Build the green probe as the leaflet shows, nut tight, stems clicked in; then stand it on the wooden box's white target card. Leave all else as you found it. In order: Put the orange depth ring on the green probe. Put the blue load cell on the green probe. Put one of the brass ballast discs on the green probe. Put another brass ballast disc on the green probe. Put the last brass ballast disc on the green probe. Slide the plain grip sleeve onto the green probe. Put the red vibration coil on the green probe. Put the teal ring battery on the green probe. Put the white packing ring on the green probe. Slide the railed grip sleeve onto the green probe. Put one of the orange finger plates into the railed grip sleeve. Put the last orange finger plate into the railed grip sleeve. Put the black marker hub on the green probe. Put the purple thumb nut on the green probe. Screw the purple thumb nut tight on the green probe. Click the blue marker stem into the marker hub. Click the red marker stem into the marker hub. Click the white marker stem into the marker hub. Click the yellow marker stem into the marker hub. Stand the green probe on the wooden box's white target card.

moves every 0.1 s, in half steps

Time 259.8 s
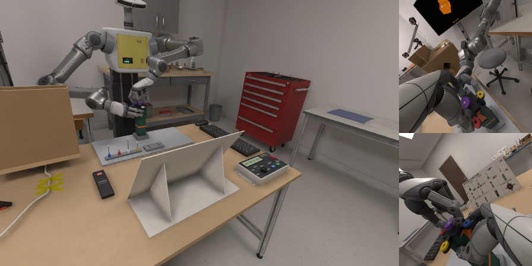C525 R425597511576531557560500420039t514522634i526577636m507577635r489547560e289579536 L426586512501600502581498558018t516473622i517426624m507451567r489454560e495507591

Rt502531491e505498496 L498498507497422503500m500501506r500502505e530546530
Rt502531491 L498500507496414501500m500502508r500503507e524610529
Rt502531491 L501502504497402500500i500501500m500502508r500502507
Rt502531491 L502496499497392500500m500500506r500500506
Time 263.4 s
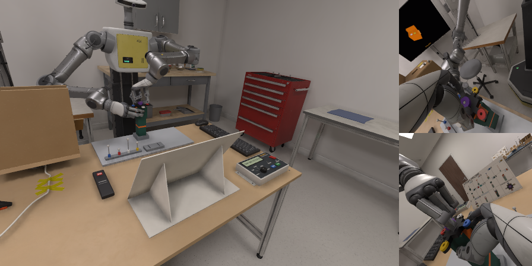C525 R425597511576531557560500420039t514522634i526577636m507577635r489547560e290579537 L426586512500600499600500496011t517468622i518430623m507452568r489455561e490520588

Rt502531491 L495496504503618500500t500491498m500499499r500498499e385508422
Rt502531491 L497496505503582500500t500491497
Rt502531491 L498496504503538500500t500491497
Rt502531491 Lt500490497i501510496
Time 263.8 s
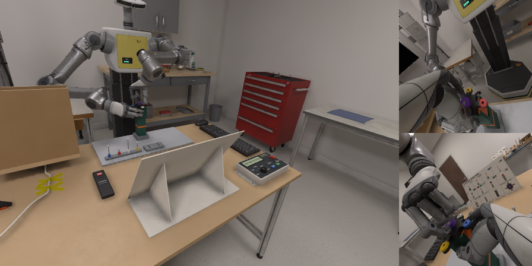C525 R425597511576531557560500420039t514522634i526577636m507577635r489547560e289580537 L426586512499600500587501451012t517469622i518431623m507452568r489453560e475522578

Rt502531491 Lt500490498
Rt502531491 Lt500490498
Rt502531491 Lt501490497
Rt502531491 L500496503500496500500t500494498i501506498
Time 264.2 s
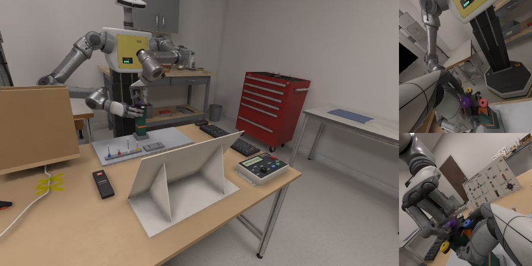C525 R425597511576531557560500420039t514522634i526577636m507577635r489547560e289579537 L426586512500600500587500451012t517469622i518431623m507452568r489453560e474521577

Rt502531491 L501496504500490500500t500499500i500501500
Rt502531491 L501498504499470498500t500501500i500499500e526496512
Rt502531491 L501498504499430498500
Rt502531491 L503498503500398500500t500501500i500499500e590484560
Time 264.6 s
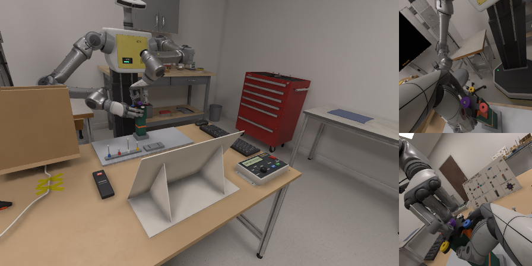C525 R425597511576531557560500420039t514522634i526577636m507577635r489547560e289580537 L426586512501600500596499474014t516471622i518429624m507452568r489453560e481520581

Rt502531491 L504498505498386501500i500499500
Rt502531491 L501498504498390501500t500503500i500498500e567438551
Rt501531491 L498498504497404503500t500502500i500498499
Rt501531491 L498496504497418503500
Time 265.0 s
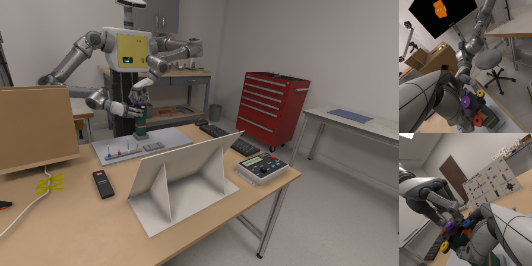C525 R425597511576531557560500420039t514522634i526577636m507577635r489547560e289579537 L426586512502600501585498553018t516473622i518426623m507452568r489453560e495509591

Rt501531491 L496500508497426503500m500500502r500501502e525504523
Rt501531491 L496500508498420501500m500501506r500502505e527582529
Rt501531491 L500502506498408501500m500500506r500501506e518624527
Rt501531491 L501498502496396501500m500500507r500501506
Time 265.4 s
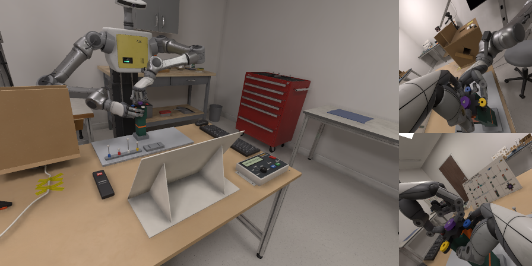C525 R425597511576531557560500420039t514522634i526577636m507577635r489547560e289579537 L426586513500600502541498591018t516473622i518426623m507452574r489455566e499518596

Rt501531491 L498498501494386500500m500500506r500501505
Rt501531491 L498498501496382498500m500501505r500502504e448560463
Rt501531491 L498498501499380498500r500501503
Rt501531491 L498498501499410498500
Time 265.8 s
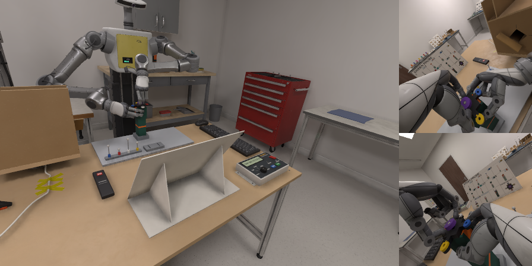C525 R425597511576531557560500420039t514522634i526577636m507577635r489547560e289579536 L426586512498600501470499595017t516473622i518426623m507453579r489457570e491532591

Rt501531491 L498500504499454496500
Rt501531491 L501498504
Rt501531491
Rt501531491 Lm500500501
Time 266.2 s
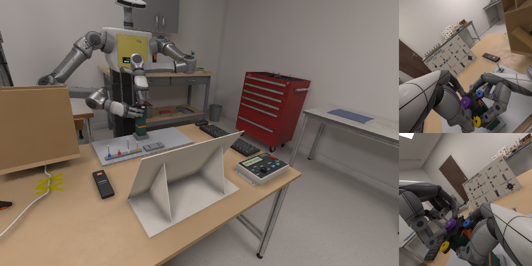C525 R425597511576531557560500420039t514522634i526577636m507577635r489547560e289579537 L426586513500600500452500588017t516473622i518426623m507453580r489456571e486534588

Rt501531491 Lt501496500i500503501
Rt501531491 L498498501500502500500t501495500i500504501
Rt501531491 L498498501500508500500t501495500i500504500
Rt501531491 L500498503500512500500t500498500i500500499
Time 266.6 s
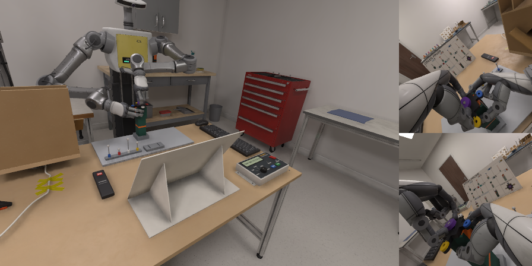C525 R425597511576531557560500420039t514522634i526577636m507577635r489547560e289579537 L426586512500600500455500589012t516469623i518428624m507453580r489456571e486534588

Rt501531491 L500498503500540500500t500497499i501504498m500500499e528482518
Rt501531491 L501498502500580500500t500493498i501508497m500500497r500500497
Rt501531491 L503498503501608502500t501490497i502511497m500500496
Rt501531491 L504498505500616503500t500490497i501509497m500500496r500500497e555446540
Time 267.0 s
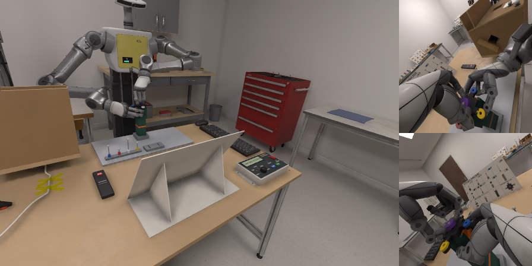C525 R425597511576531557560500420039t514522634i526577636m507577635r489547560e290579537 L425586512501600501500499600011t517468622i518431623m507453578r489456569e494529594

Rt501531491 L503498503500610503500t500490497m500500497r500500497
Rt501531491 L503498503500598503500t500490497m500500497r500500497e515414503
Rt501531491i498483495e502504496 L501498502500588503500t500490497m500500497r500500497
Rt501531491 L504496499500582503500t500490498m500500497r500499497
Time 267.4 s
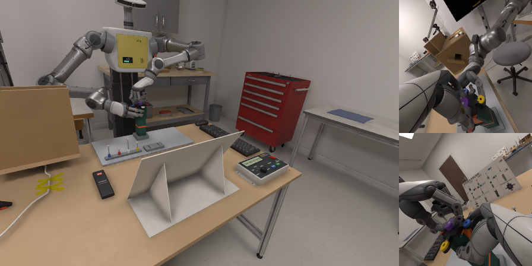C525 R425597511576531557560500420039t514522634i526577636m507577635r489547560e289579536 L426586513502600500571498571010t517468622i518431623m507453573r489456565e498513595

Rt501531491 L503496497500580503500t500490498m500500497r500499497
Rt501531491 L502496499500580503500t500491498m500500497r500499497e476556481
Rt501530491e503498497 L501498502501592502500t500490497m500500497
Rt501530492 L501498504503606500500t500490497m500499498r500499498
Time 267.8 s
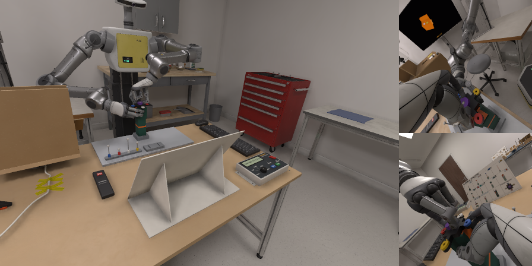C525 R425597511576531557560500420039t514523634i526578636m506578635r489547560e289578536 L426586512501600499596499527010t517468622i518430623m507453570r489455562e493517590

Rt501530492 L497498503503618500500
Rt501530492m500485495 L496496501504618502500e381510420
Rt501530491 L495496504504582502500t500491497m500499499r500499500
Rt501531491 L497496505503538500500t500491497
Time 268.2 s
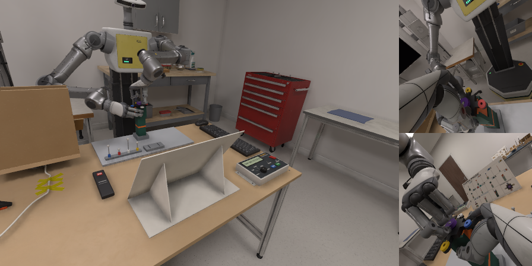C525 R424597511576530557560500420039t514522634i526577635m507577635r489547560e289579537 L426586512499600500588501453011t517468622i518430623m507452568r489454560e476521578

Rt501531491i498484496 Lt500491497
Rt501531491 Lt500491497
Rt501531491 Lt500492498i501507498
Rt501531491 L497496500499494498500t500497499i500503499
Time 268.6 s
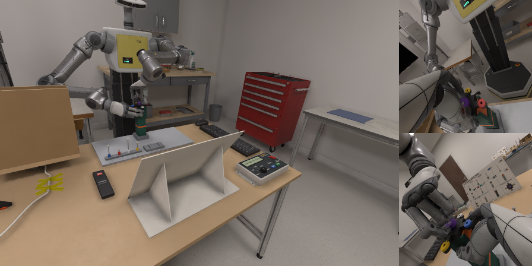C525 R425597511576531557560500420039t514522634i526577635m507577635r489547560e289579537 L426586513500600500587501451011t517468622i518430623m507451568r489453560e474521577

Rt501531491 L497498500499484498500t500501500i500500499
Rt501531491 L500498503500450500500i500499500e543494524
Rt501531491 L501498504500412500500
Rt501531491 L504498505500388500500t500501500i500499500
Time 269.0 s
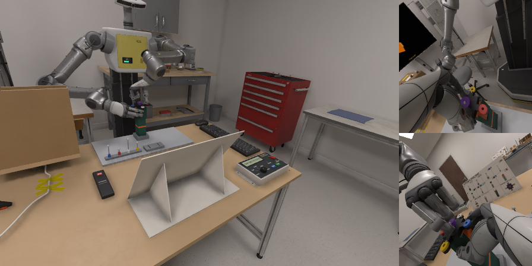C525 R425597511576531557560500420039t514522634i526577635m507577635r489547560e289579537 L426586512501600501600499493014t516470622i518429623m507451568r489453560e483520583

Rt501531491 L503498503498384501500t500502500i500498500e580458561
Rt501531491e503496495 L498498504497398503500t500502500e552424540
Rt501531491 L498496504497416503500i500498500
Rt501531491 L498500507498426501500t500501500m500501504r500502503e517454517
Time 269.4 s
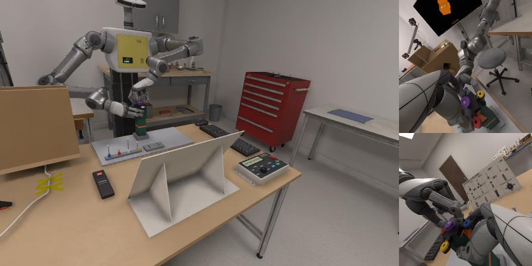C525 R425597511576531557560500420039t514522634i526577635m507577635r489547560e289579537 L426586512501600501582498557017t516472622i518426623m507451568r489454561e495506591

Rt501531491e503500497 L498496507498424501500m500502507r500503507e527534527
Rt501531491 L496500508498414501500t500501500m500502508r500503507e529608531
Rt501531491 L503500503496402501500m500500507r500501506e514624522
Rt501531491 L501500502496392501500m500500505r500500504
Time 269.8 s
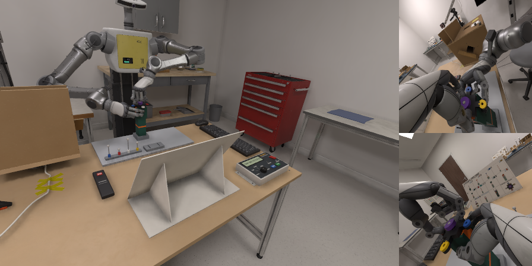C525 R425597511576531557560500420039t514522634i526577635m507577635r489547560e289580537 L426586513500600502533499594017t516473622i518426623m507453577r489457569e499519596

Rt501531491 L497498500496386498500
Rt501531491 L497498500497382497500m500500502r500500502
Rt501531491 L498498501497388497500e428542448
Rt501531491 L500498503497426497500
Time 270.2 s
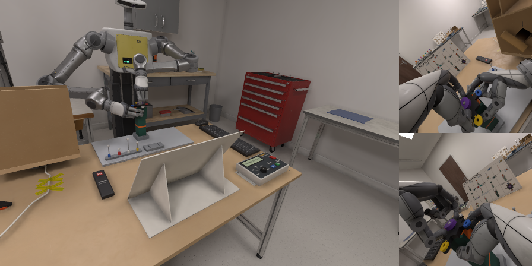C525 R425597511576531557560500420039t514522634i526577635m507577635r489547560e289579537 L425586512499600500457500590018t516473622i518426623m507453580r489457571e489532590

Rt501531491 L501498504500468497500
Rt501531491
Rt501531491
Rt501531491 Lt500499500i499501500
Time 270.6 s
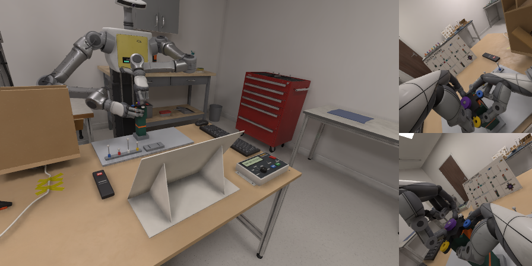C525 R425597511576531557560500420039t514522634i526577635m507577635r489547560e290579537 L426586512500600500451499587018t516473622i518426623m507453580r489457571e486533588

Rt501531491 L498498501499502498500t501495500i500504500
Rt501531491 L500498503499506498500
Rt501531491 L500498503500510500500t501495500i501504500
Rt501531491 L503498503500520500500t500499500i500501500
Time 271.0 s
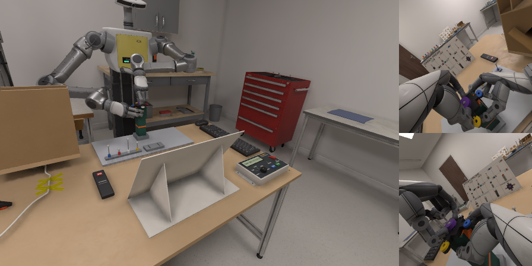C525 R425597511576531557560500420039t514522634i526577635m507577635r489547560e289579537 L425586512500600500456500590012t516469622i518429624m507453580r489457571e487533588

Rt501531491 L501498502500554500500t500495499i501505498m500500499r500500499
Rt501531491 L500500503500592500500t501490497i502510496m500500496r500500497e560466544
Rt501531491 L503498503500614503500t501487496i502513495
Rt501531491 L504498505500616503500t501488496m500500496r500500497
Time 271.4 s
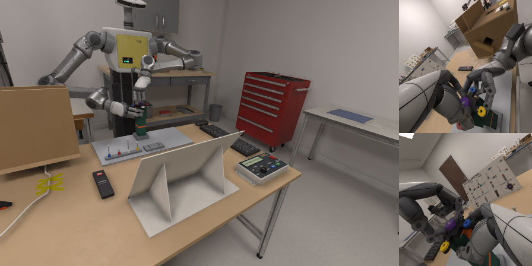C525 R425597511576531557560500420039t514522634i526577635m507577635r489547560e289579537 L425586513501600501518499598010t517468622i518430623m507453576r489457569e496527594

Rt501531491 L503496503500604503500t501487496i502513495m500500497r500500497
Rt501531491 L501496502500592503500t501487497m500500497r500500497e502406490
Rt501531491 L503496500500584503500t501488497m500500497r500500497
Rt501531491 L506494498500578503500t501488497m500500497r500499497e481450477
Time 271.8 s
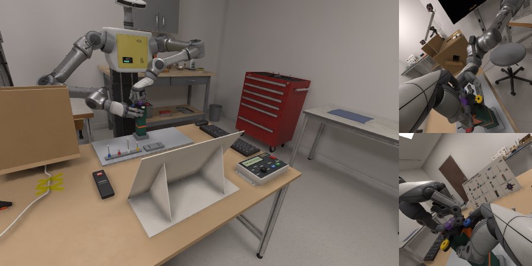C525 R425597511576531557560500420039t514524634i526579636m507579636r489547560e290579536 L425586513501600500574499567006t517465621i519433622m507453572r489457565e498510594

Rt500529491e502500496 L505494496500576503500t500489497m500500497r500499497e480524480
Rt500528492i498480495m499483494 L502496499501580502500t500490497m500500497r500499497e474576478
Rt500526492i498478495m499481493 L503496500501594502500t500492497i501508497m500499497
Rt499525492 L502496499501608502500t500493498i501506498r500499498
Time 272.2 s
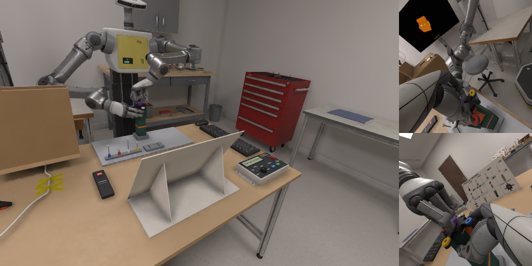C525 R425596510577531557559501419039t515525633i525581636m506580636r489547560e289580536 L426586513501600499599499513000t518461620i519438620m507452568r489455561e493519590

Rt499525493 L499496498501618502500t500494499m500499499
Rt499525493 L494494500503612500500t500495499r500498499
Rt499526493 L493494501503574500500t499497499e410498442
Rt499527492i498480495m500482494 L494494500503532500500t500494499i501507499
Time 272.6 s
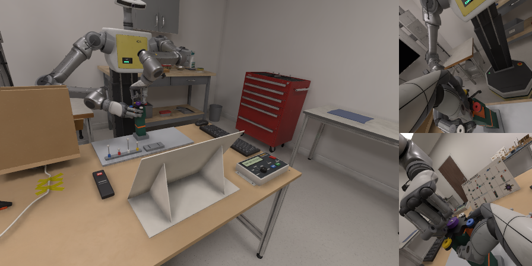C525 R424596510577530557559500419039t514524634i525579636m506579635r489547560e289579536 L426586513500600500588500452000t519455619i520441619m507452568r489453560e476523579

Rt499528492 Lt500494499
Rt499528492 Lt500494499i501507499
Rt499528492 Lt500493498i501508497
Rt499528492 Lt500492497
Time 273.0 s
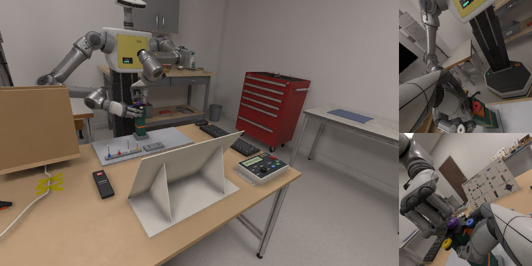C525 R424596510577531556559500419039t514524633i525579635m506579635r489547560e289578536 L426586513500600500587500451000t519454620i520443621m507452568r489453560e475523578

Rt499528492 L500498503500500500500t500491497i501509496
Rt499528492i499481496 Lt500491497
Rt499528492 Lt500491497
Rt499528492 Lt500491497
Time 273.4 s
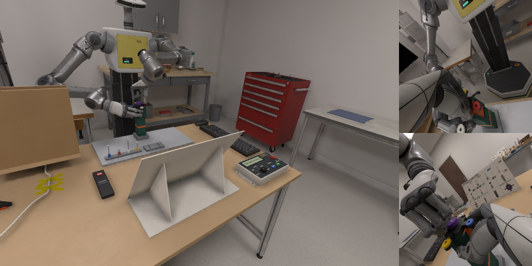C525 R424596510577531557559500420039t514524633i526579636m506579635r489547560e289579536 L427586513500600500587500452000t519454620i520443622m507452568r489453560e476523578

Rt499528492 Lt500491496i502510495
Rt498528492 Lt500491496
Rt498528492 Lt500493497i502508496
Rt498528492 Lt499504500i500498499m500499503r500502504
Rt498528492 Lt497517502i498485502m500501506r500503507
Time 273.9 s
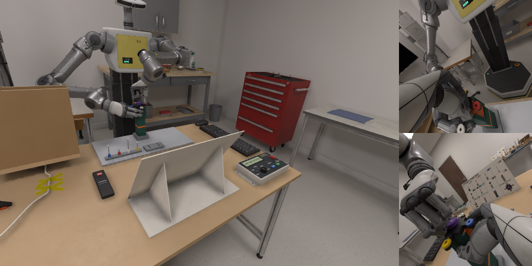C525 R424596510577531557559500420039t514524633i526579636m506579635r489547560e289579536 L427586513500600500587500451000t519454620i520442622m507452569r489454561e476523578

Rt498528492 Lt496522502i497480502m500503509r500502506
Rt498527492 Lt496523502m499502509r500501506
Rt498529492m500484495 Lt497517501m499500506r500501505
Rt499531491i498484496 Lt499504500
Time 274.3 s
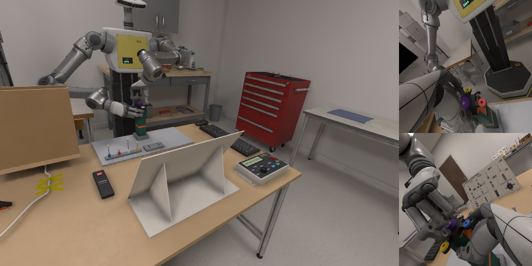C525 R425597511576531557560500420039t514522634i526577636m507577635r489547560e289580537 L426586513500600500587500451024t515478622i518423624m506454579r489457570e475523578

Rt499531491m500486495 Lt500498500i499500500m500499501r500500502
Rt499531491 Li500501500
Rt499531491 Lt501497500
Rt499531491 Li500501500
